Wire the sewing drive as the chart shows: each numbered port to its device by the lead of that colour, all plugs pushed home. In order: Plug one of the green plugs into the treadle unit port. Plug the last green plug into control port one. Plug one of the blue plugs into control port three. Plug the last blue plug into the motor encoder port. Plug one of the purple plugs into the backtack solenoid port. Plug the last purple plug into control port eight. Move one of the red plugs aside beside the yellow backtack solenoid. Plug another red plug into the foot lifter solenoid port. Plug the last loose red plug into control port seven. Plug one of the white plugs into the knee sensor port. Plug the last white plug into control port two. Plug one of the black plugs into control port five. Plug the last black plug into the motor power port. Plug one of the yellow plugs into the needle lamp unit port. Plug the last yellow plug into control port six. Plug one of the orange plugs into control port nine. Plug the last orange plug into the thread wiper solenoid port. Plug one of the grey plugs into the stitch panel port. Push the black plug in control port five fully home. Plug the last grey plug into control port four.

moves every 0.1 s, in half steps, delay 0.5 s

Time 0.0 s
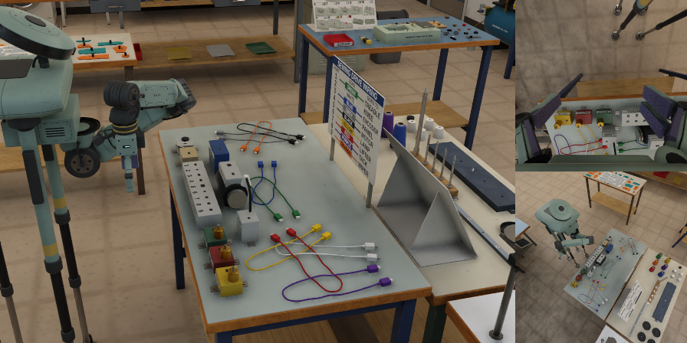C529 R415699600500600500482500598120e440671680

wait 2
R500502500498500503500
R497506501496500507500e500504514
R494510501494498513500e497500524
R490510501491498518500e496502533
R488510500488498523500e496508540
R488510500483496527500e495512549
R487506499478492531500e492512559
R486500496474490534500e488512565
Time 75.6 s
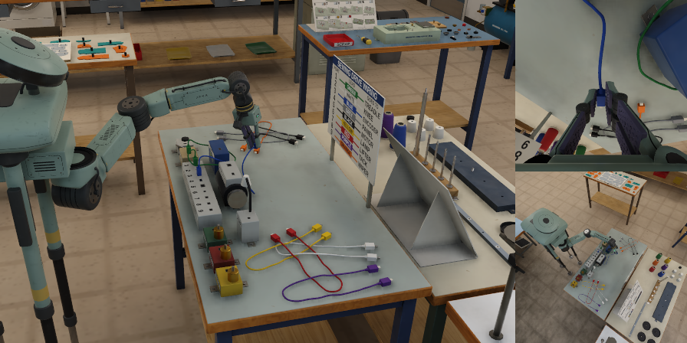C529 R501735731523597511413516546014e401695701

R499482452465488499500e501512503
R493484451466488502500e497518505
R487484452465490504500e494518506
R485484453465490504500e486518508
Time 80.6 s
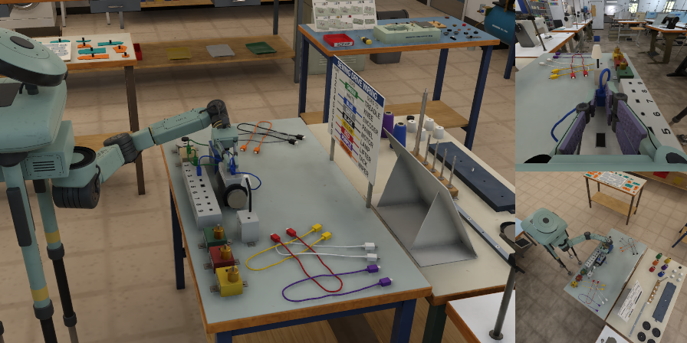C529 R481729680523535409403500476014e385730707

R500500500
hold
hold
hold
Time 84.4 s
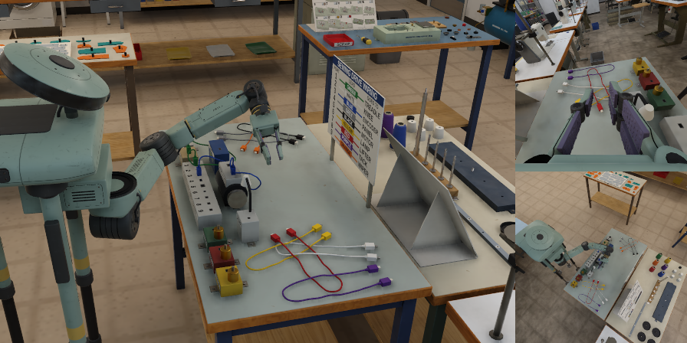C529 R516705648522547415403516483026e424712669

hold
hold
R520512475512506491505
R542524451525510483500
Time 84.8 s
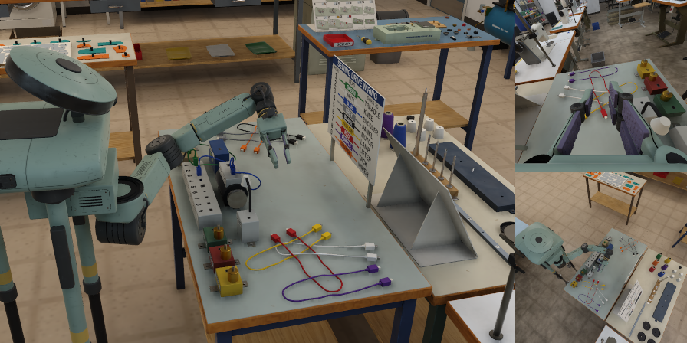C529 R520705644522547415403516483026e429712664

R552530438530514481500
R549528441530514481500e530486493
R548528442530514481500e529484492
R548528442531516484500e535482489
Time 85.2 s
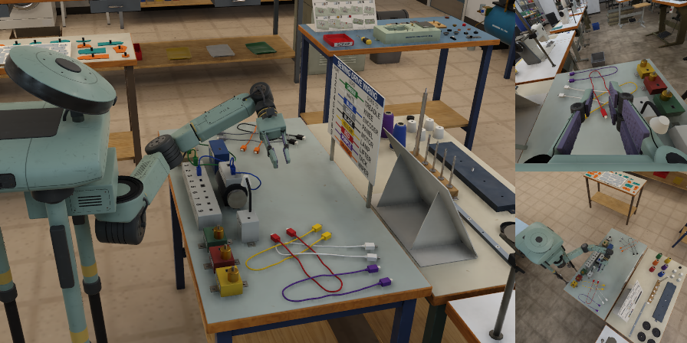C529 R520705644523548415403516483026e429712664

R550528442531516484500e539480487
R549528443528516485500
R546528444530518486500
R549528441530520486500
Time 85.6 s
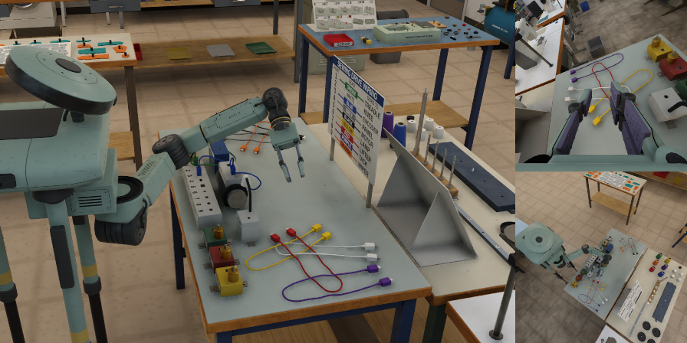C529 R530711631522562425405532499031e435710662

R549528443529520487500
R549528443530520490500e552472469
R548526442530520490500
R549526441530522490500
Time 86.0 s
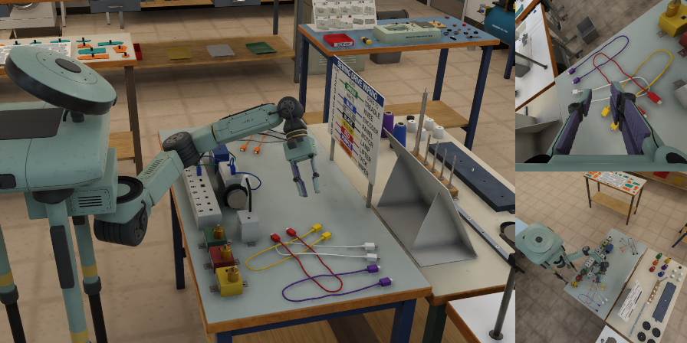C529 R541718618521575438411541520031e443707659

R549528443529524492500
R549528443528524494500
R548526442529524495500e561474444
R549526441529524495500
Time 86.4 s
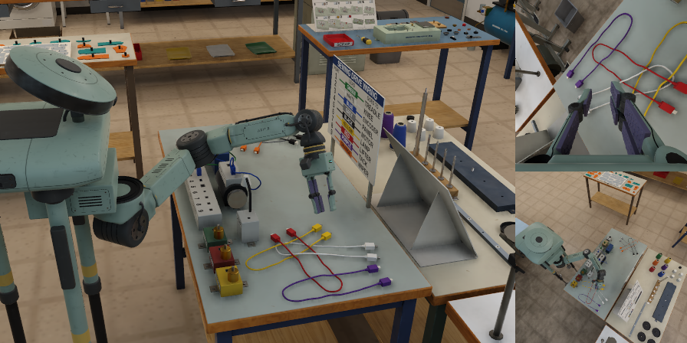C529 R551724605519586453420542543031e455702653

R548526442528524496500
R549528443527524498500
R549528443529524499500
R548528442528526501500
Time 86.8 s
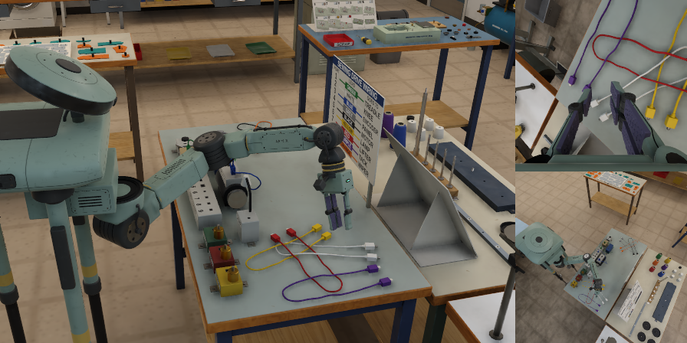C529 R562730593517593468432534564031e468699643

R549534441528526501500e556496403
R547538447527524502500
R532534463518516502500
R515528483509508501500
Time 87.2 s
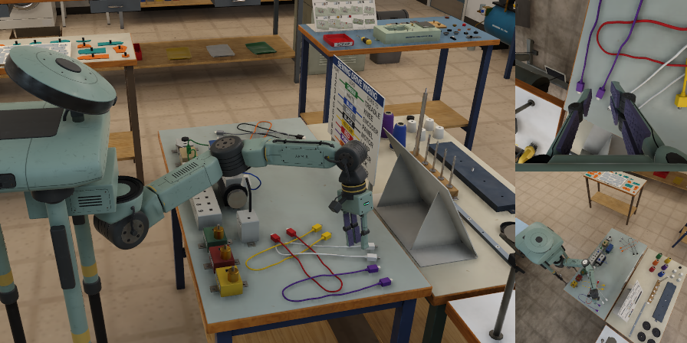C529 R572736580515598486446520582031e481695628

R505516496
hold
hold
hold
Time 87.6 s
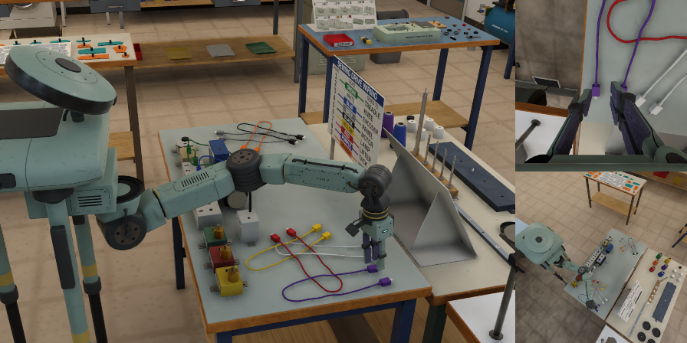C529 R582743568512599503462502593031e493695607

hold
R512522503
R522544502498502499500
R516550501
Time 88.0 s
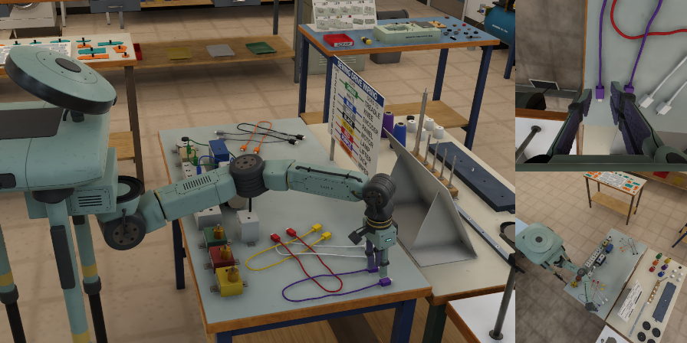C529 R583746567511599505464500593031e495697603

R506538501
R500524500
R500514500
R500506500
R499502502
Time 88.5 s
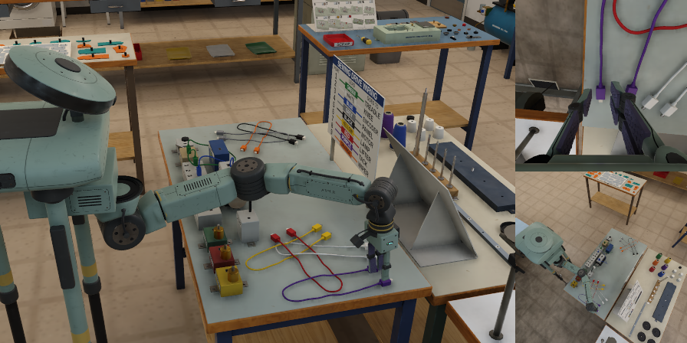C529 R586750567512599504465500594031e497700601

R499500502500500500481
hold
hold
hold
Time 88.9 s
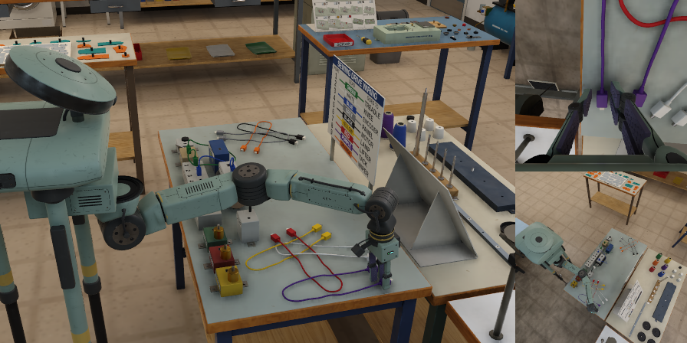C529 R586756567512599504465501594031e497703602

hold
hold
hold
R500500500500500500490
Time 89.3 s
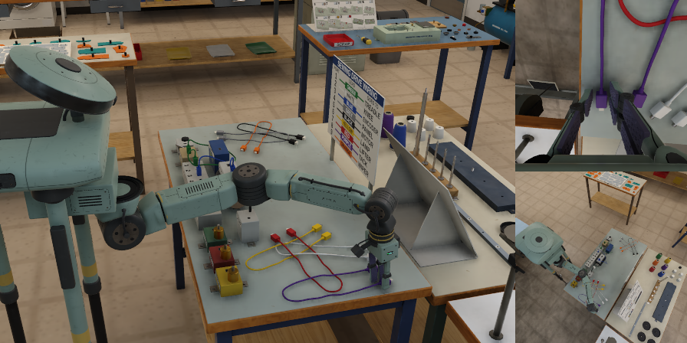C529 R586757567512599504465501594024e497703602

R500498500
R500482500e501486494
R500462500e499474490
R500448500
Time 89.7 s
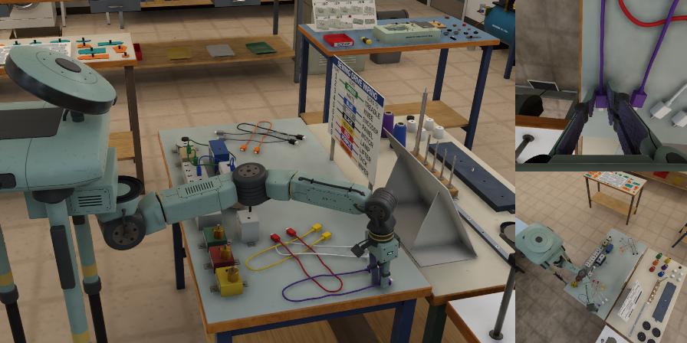C529 R586757567512599504465501594018e497703602

R500444500
R501442498
R498446499
R500464500
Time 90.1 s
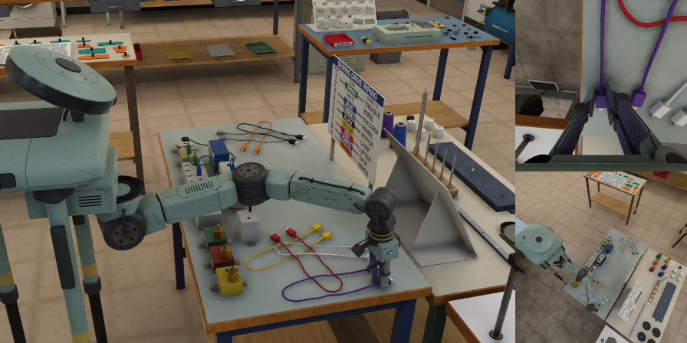C529 R586755567512599504465501594018e497702602

hold
hold
hold
R488482500505514496500
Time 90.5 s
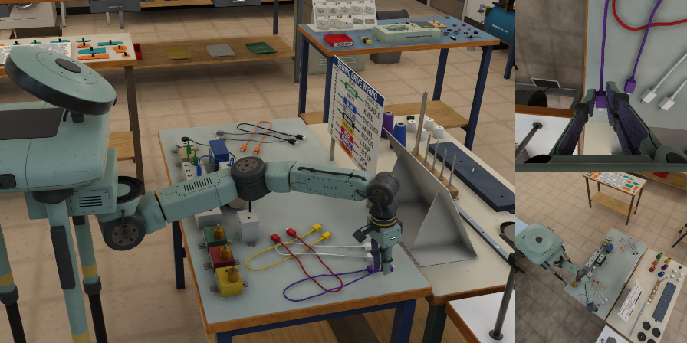C529 R586744567512599504465501594018e496697599

R479464503508528491500
R474456507509534489500e471464550
R475458506509534489500
R475458503509534489500
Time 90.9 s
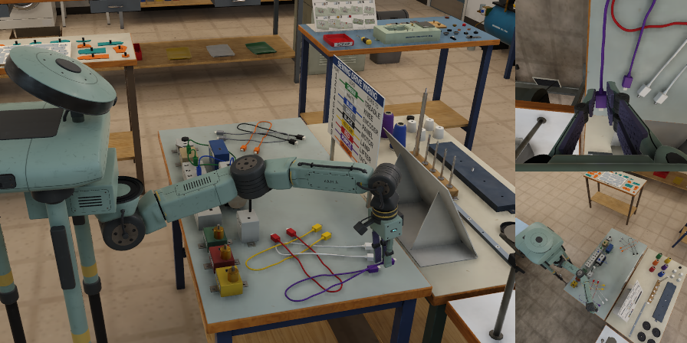C529 R586739567512599504465501594018e496695598

R475458503511534490500
R474458505512532491500
R475458503512532491500e481492531
R476456504514534490500e481496531
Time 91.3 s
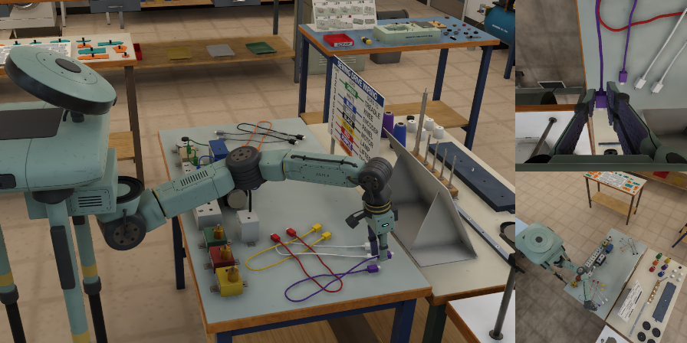C529 R583733568519598506481497598018e493690605

R475458506515534491500e479488527
R475458506517530492500e484496523
R475456503517532492500e485500524
R476458504517532492500
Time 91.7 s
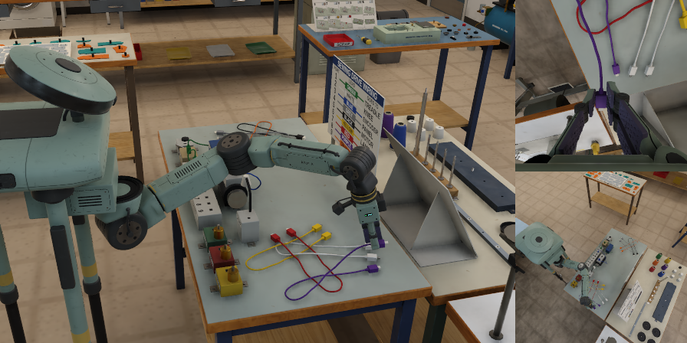C529 R577724569529595508506490599018e487684614

R476458504517530492500
R475458503520530491500e484498518
R474458505521530492500e487504518
R476460504520530494500
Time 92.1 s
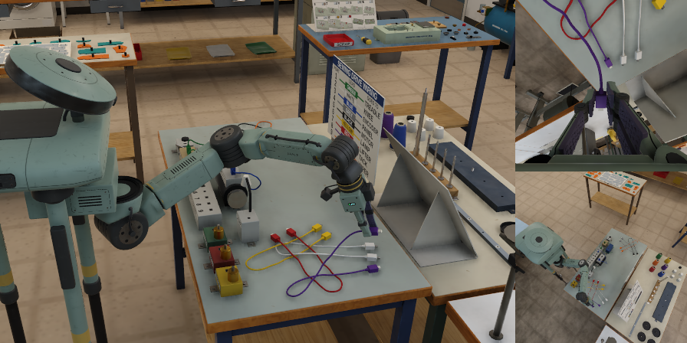C529 R572714570538592511528477593018e482683620

R475456506521530492500
R475456503521528492500
R475458503521528492500
R475458503524528491500e487496513
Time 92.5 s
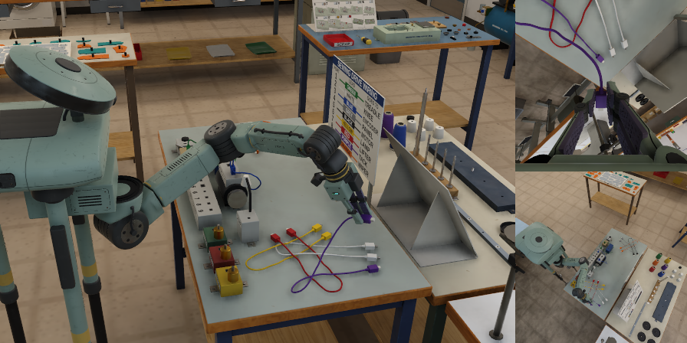C529 R566705570548587513547463580018e478682625

R475458506524526491500e490502513
R476458504525526494500
R475458503525526494500
R475456503526526493500
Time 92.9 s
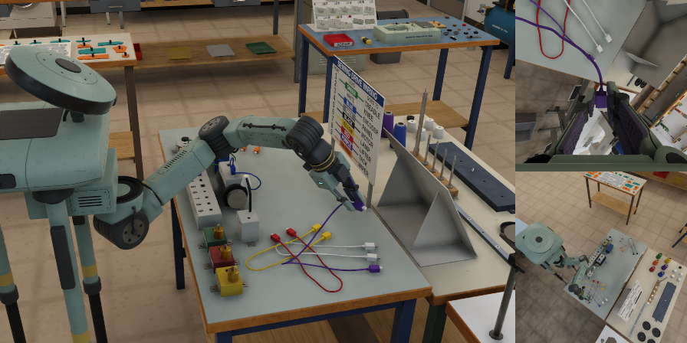C529 R561696572556582514560448561018e474679628

R475456506526524493500
R475458506528524494500
R477462502525520494500e484490507
R486474500517514496500e495498504
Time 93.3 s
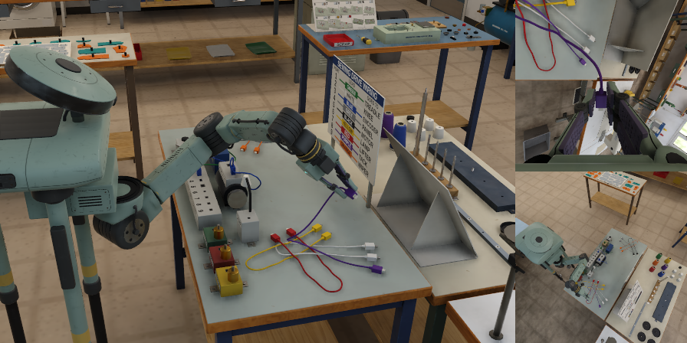C529 R555687572564575516567436537018e471678631

hold
hold
hold
hold
